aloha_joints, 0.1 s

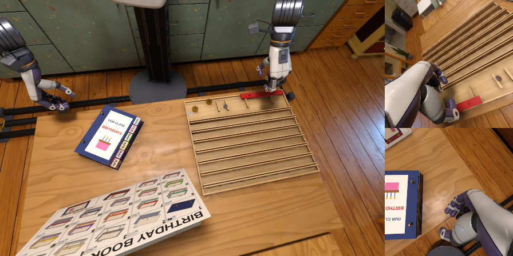R joints 59 49 -62 109 65 -83 104, 529 -153 102, -16 59 -79, 67 -52 -53, 31, tips 15 24 124, 21 70 125, 4 70 125, -13 71 121, -27 73 109. L joints 76 109 -83 122 71 -59 42, 371 519 148, -12 -5 -99, -92 -38 13, 20, tips 16 -22 106, 17 -71 107, 6 -43 74, -10 -40 66, -21 -39 59. Torso joints 652. Base. Camera 815 269 656, -40 3 -92, -11 99 8
[1.333, 1.910, -1.453, 2.125, 1.243, -1.027, 0.728, 0.21, 0.016, -0.022, 0.106, 0.017, -0.071, 0.107, 0.006, -0.043, 0.074, -0.010, -0.040, 0.066, -0.021, -0.039, 0.059, 1.034, 0.850, -1.086, 1.908, 1.133, -1.444, 1.814, 0.32, 0.015, 0.024, 0.124, 0.021, 0.070, 0.125, 0.004, 0.070, 0.125, -0.013, 0.071, 0.121, -0.027, 0.073, 0.109, 0.652, 0.000, 0.000, 0.000]

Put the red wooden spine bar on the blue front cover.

[1.366, 2.028, -1.656, 2.062, 1.225, -0.743, 0.525, 0.21, 0.016, -0.022, 0.106, 0.017, -0.072, 0.107, 0.006, -0.044, 0.075, -0.010, -0.040, 0.066, -0.021, -0.039, 0.060, 1.026, 0.848, -1.090, 1.903, 1.125, -1.434, 1.812, 0.32, 0.015, 0.024, 0.124, 0.021, 0.070, 0.125, 0.004, 0.070, 0.125, -0.013, 0.071, 0.121, -0.027, 0.073, 0.109, 0.657, 0.000, 0.000, 0.000]
